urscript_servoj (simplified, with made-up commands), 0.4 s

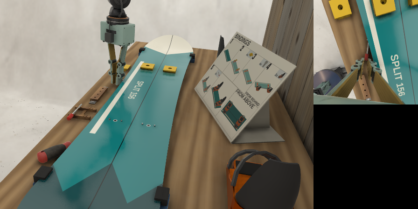R joints 66 44 92 -1 45 -40, 371 -766 0, -2 1 -100, -41 -91 0, 12. Torso joints 20. Base. Camera -761 -1088 483, 88 11 -46, 15 -99 7
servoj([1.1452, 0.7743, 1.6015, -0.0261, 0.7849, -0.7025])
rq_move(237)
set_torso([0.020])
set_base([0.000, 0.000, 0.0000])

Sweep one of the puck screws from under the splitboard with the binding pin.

servoj([1.1154, 0.7659, 1.6096, -0.0567, 0.8236, -0.6513])
rq_move(255)
set_base([0.000, 0.000, -0.0001])
